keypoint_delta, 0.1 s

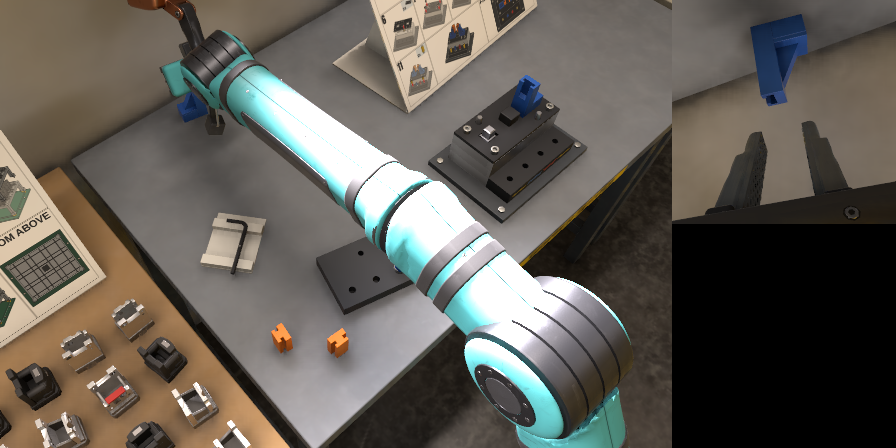R -245 718 774, -40 62 68, -86 0 -50, 31. Camera 823, 0 84 54, 100 0 0

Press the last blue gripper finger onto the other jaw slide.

R501518500500500501500500501
